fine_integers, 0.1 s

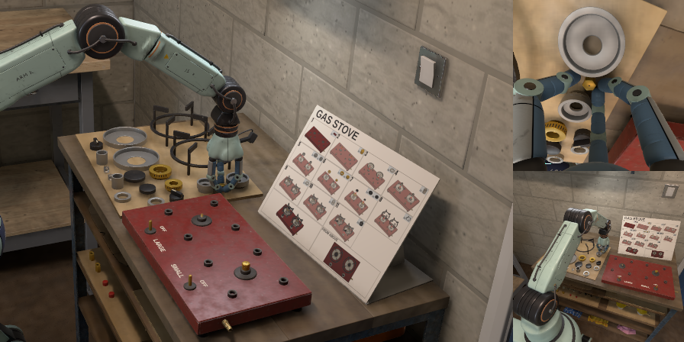R 607 -71 26, 0 0 -100, -25 -97 0, 18, tips 0 -34 146, 7 4 147, -8 4 147. Base. Camera -149 -1677 988, 42 79 -46, 90 -44 7
60651,-7068,2552,31139,-4026,-15,1774,0,-3374,14646,729,387,14693,-767,395,14720,0,0,0

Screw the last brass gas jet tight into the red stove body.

60665,-7085,2528,31140,-4018,11,1474,0,-3129,14645,498,275,14633,-536,282,14660,-7,6,0
